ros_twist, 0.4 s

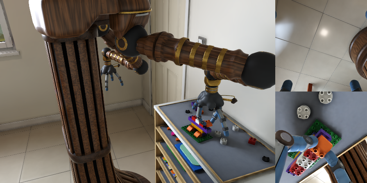R 486 -260 113, 0 0 -100, -100 9 0, 25, tips 0 -22 177, 140 0 161, 0 22 177, -140 0 161. L 251 730 15, 0 0 -100, 86 -50 0, 195, tips 0 110 179, 110 0 179, 0 -110 179, -110 0 179. Base. Camera -238 -1031 767, 36 83 -42, 91 -41 -4

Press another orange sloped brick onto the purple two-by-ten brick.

right_twist: {linear: {x: -0.007, y: 0.003, z: -0.030}, angular: {x: 0.00, y: 0.01, z: 0.29}}
right_gripper: {position: 0.010}
right_thumb: {thumb_x: 0.000, thumb_y: 0.000, thumb_z: 0.000}
right_index: {index_x: 0.000, index_y: 0.000, index_z: 0.000}
right_middle: {middle_x: 0.000, middle_y: 0.000, middle_z: 0.000}
right_ring: {ring_x: 0.000, ring_y: 0.000, ring_z: 0.000}
left_twist: {linear: {x: 0.000, y: 0.000, z: 0.000}, angular: {x: 0.00, y: 0.00, z: 0.00}}
left_gripper: {position: 0.195}
left_thumb: {thumb_x: 0.000, thumb_y: 0.000, thumb_z: 0.000}
left_index: {index_x: 0.000, index_y: 0.000, index_z: 0.000}
left_middle: {middle_x: 0.000, middle_y: 0.000, middle_z: 0.000}
left_ring: {ring_x: 0.000, ring_y: 0.000, ring_z: 0.000}
cmd_vel: {linear: {x: 0.000, y: 0.000}, angular: {z: 0.000}}
